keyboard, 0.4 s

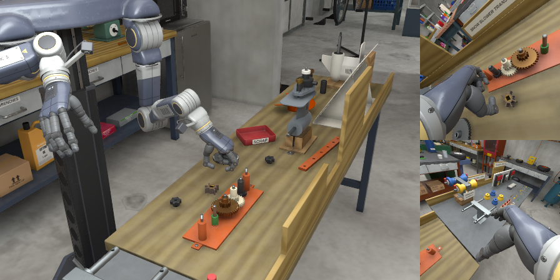R -297 410 854, 45 88 -13, -13 -8 -99, 96, tips 15 -12 123, 21 106 124, 4 106 125, -13 107 122, -28 104 102. L 17 666 1132, 0 100 -2, -94 0 35, 19, tips 17 -23 107, 17 -71 108, 7 -44 74, -10 -41 65, -22 -40 57. Base. Camera 735, -1 44 90, 100 2 0

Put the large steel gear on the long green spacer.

L> a8 f9 w85 i2 q15 l1 ring 0 1 1 little 0 1 1
